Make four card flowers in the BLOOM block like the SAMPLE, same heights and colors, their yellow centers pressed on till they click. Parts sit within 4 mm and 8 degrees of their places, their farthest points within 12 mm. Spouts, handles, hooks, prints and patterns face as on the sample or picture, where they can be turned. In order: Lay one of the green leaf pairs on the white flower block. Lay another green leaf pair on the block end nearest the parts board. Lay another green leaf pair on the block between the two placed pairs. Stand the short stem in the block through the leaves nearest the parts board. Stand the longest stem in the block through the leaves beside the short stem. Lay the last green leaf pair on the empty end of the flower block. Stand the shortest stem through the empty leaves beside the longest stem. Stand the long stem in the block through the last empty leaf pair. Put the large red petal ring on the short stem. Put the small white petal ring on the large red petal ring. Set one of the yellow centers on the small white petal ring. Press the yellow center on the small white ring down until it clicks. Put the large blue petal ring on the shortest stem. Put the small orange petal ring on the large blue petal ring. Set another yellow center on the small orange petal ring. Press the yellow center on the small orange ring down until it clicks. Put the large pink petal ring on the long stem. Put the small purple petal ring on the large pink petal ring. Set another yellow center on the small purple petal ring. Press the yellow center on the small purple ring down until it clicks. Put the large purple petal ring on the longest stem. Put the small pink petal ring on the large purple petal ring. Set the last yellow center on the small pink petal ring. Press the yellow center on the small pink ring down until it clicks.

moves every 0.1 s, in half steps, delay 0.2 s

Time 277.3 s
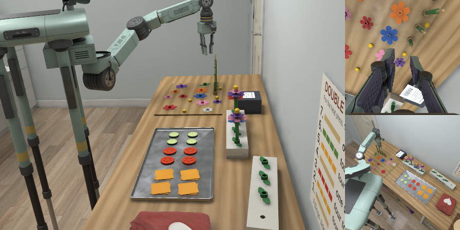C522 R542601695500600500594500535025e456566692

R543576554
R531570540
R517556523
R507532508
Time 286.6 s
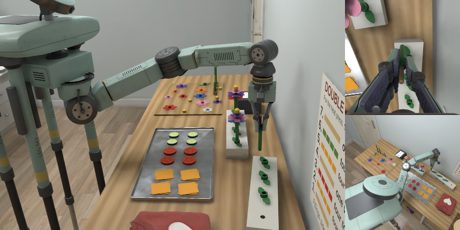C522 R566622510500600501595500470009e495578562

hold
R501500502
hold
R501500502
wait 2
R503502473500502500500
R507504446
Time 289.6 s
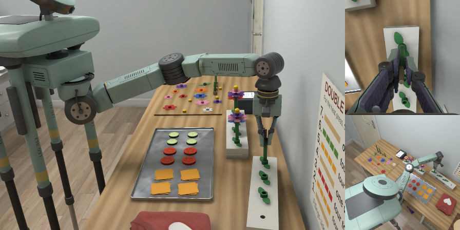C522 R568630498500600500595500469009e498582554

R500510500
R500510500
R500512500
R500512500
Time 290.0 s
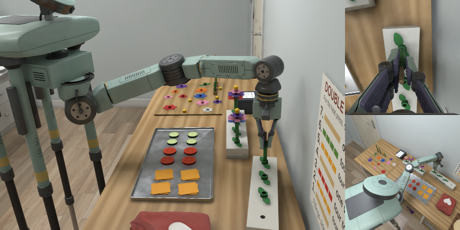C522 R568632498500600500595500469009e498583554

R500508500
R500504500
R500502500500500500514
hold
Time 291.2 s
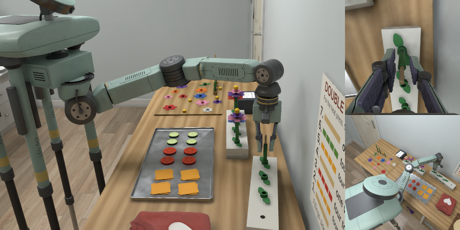C522 R568635498500600500595500469023e498584555

R498432501
R489404506
R480396513500504500500
R464400526500506500500
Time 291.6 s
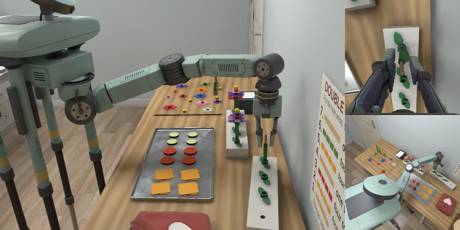C522 R568625499500600500595500469023e497578553

R450412534500510500500
R450438534501510502500
R460464527501508502500
R476486515
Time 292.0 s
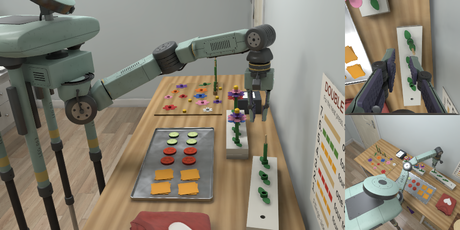C522 R560605504501600500593499464023e492569561

hold
hold
hold
hold
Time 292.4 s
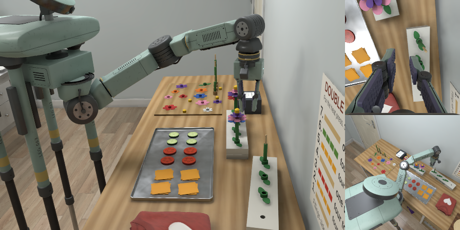C522 R555602507500600500593500462023e490568564

B500500501
B500503506
B500507515
B500513527
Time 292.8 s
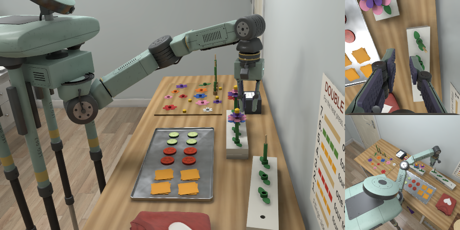C522 R556602508500600500593500463023e490568565

R502500504 B499518538
B499523549
B499527557
B499530564
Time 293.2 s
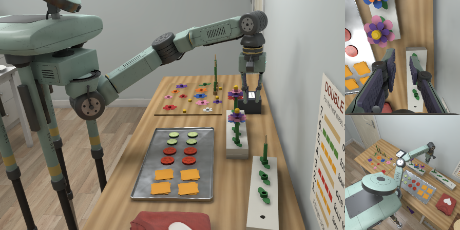C522 R565602535500600500596500473023e494568584

B498532570
B497534573
B497536576
B498537578
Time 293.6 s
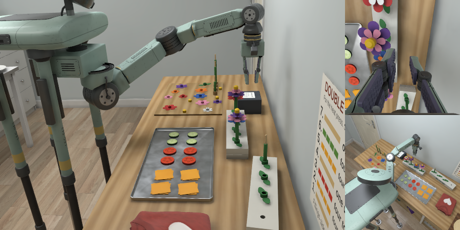C522 R573602589500600500600500493023e494568622

B498535577
B498533573
B498532569
B498529562
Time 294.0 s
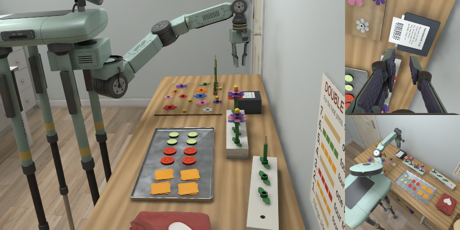C522 R570602650500600500599500516023e485568665

B498526556
B499522547
B500517537
B500512527
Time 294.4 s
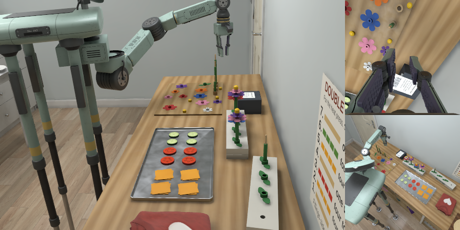C522 R558602694500600500595500532023e472568694

B500507515
hold
hold
hold
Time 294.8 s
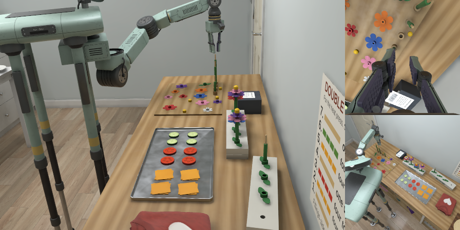C522 R553602708500600500593500537023e467568703

hold
hold
hold
hold
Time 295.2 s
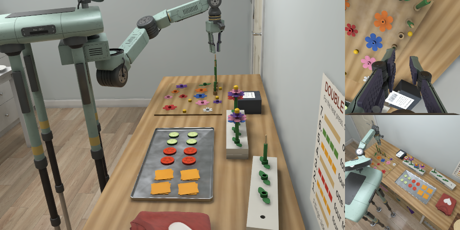C522 R553602707500600500593500537023e467568703

R503502521500502500500
R504506545500504500500
R506510570500506500500
R507512580500508500500
R508516582500510500500
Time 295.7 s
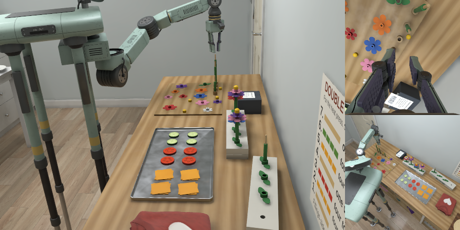C522 R554603712500600500593500536023e468568703

R507518576500508500500
R507520558502506499500
R505520538
R503512519
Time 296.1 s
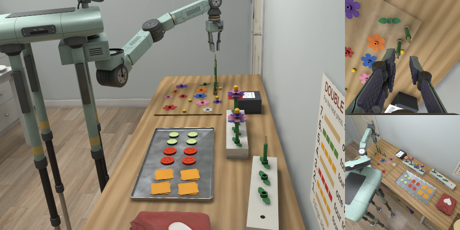C522 R555606730500600499596501529023e476573700

hold
hold
hold
hold
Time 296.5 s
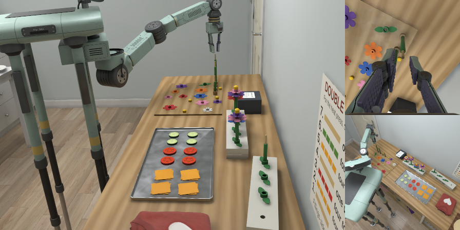C522 R556608734500600500596500528023e477574700

hold
hold
R499500498
R501500497
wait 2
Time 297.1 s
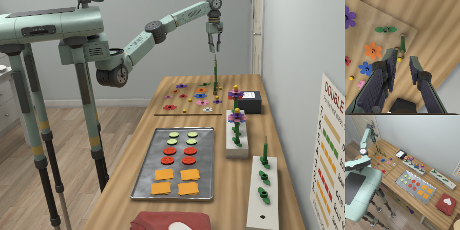C522 R556608734500600500596500528023e476574700

hold
R501520502
R502544504
R502560504500500500503
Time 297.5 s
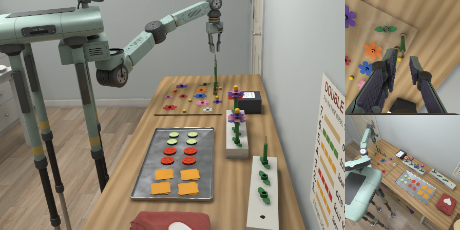C522 R556609734500600500596500528023e476574700

R501562502
R500554500
R500542500
R500522500
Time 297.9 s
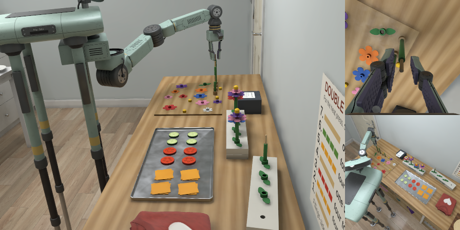C522 R556621734500600500596500528026e474579704

hold
hold
R500498500500502500480
hold
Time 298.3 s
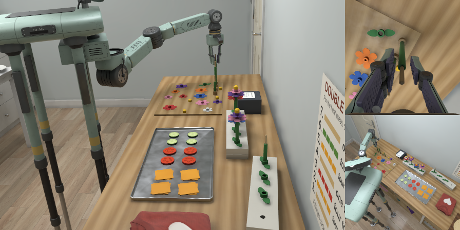C522 R556625734500600500596500528026e472581706

hold
hold
hold
hold
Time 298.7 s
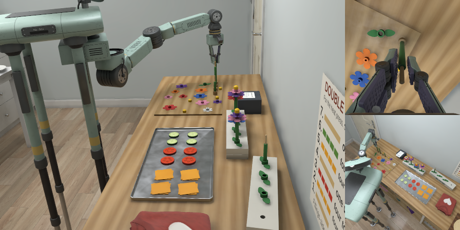C522 R556625734500600500596500528010e472581706

hold
hold
R500500500500500500504
hold
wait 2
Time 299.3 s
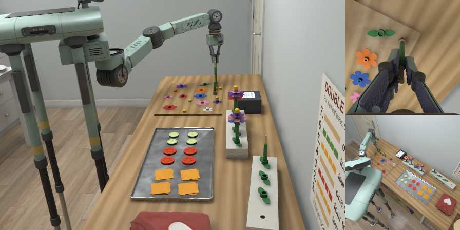C522 R556625734500600500596500528009e472581706

hold
R500470500
R500436500
R496406497
R492394498
R483388498
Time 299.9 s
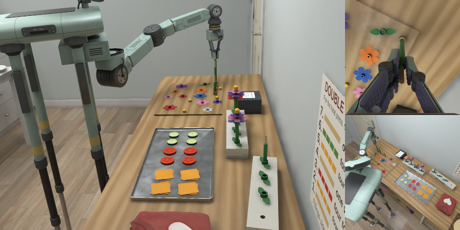C522 R556613734500600500596500528009e475576702

R474390498501504502500
R460394497501508502500
R454408495500508500500
R455430497500506500500e477456492
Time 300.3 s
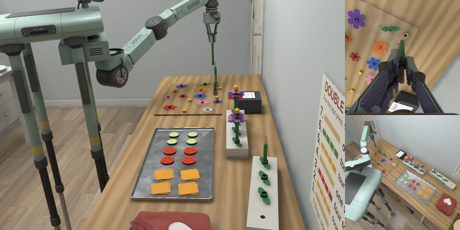C522 R551590733500600500597500525009e478565694

R462450498498504501500e478462489
R478476498e487478493
hold
R501502502
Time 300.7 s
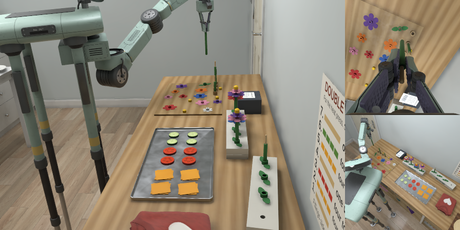C522 R543578733500600500598500522009e474559693

hold
hold
hold
B500497495
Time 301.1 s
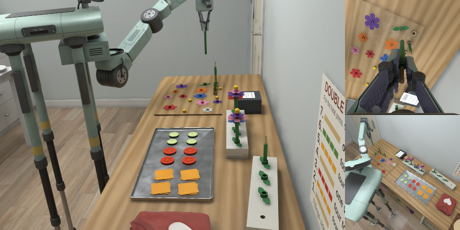C522 R543578733500600500598500522009e474558692

B500493486
B501488476
R503500496503502501500 B501483466
B501477457
B501473449
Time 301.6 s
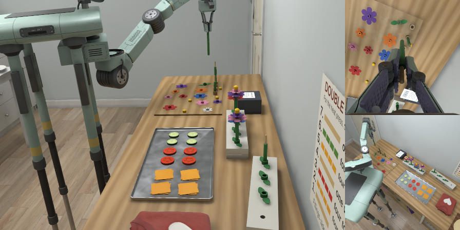C522 R549578721500600499599500517009e479558681

B501470442
B500467435
R499498498 B500465430
B500462425
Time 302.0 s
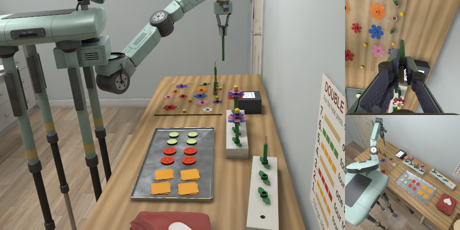C522 R564578686500600500600500503009e488558659

B500460421
B500460421
B500460422
B500460423
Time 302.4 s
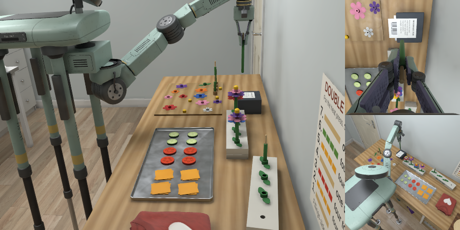C522 R577578626500600500598500481009e497558617

B500462425
B500464428
B501466433
B501469439
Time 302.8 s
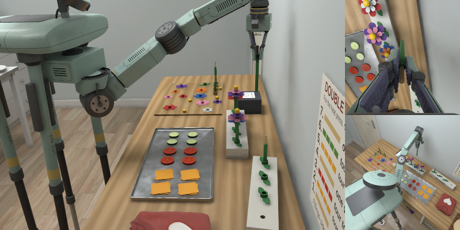C522 R575578555500600501590500456009e494558561

B501473446
B500477454
B501481464
B501486472
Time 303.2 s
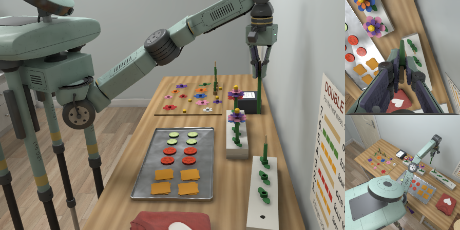C522 R563578507500600501581500441009e486558530

R501502502498500501500 B501491482
R501502502
hold
hold
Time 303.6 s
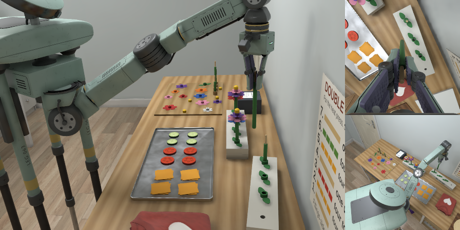C522 R556578488500600501576500435009e481558519

hold
hold
hold
hold
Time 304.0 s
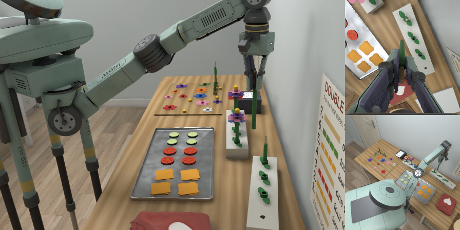C522 R556578489500600500576500436009e482558520

R513522500
R525548500500502500500
R527576499500504500500
R518590499500504500500
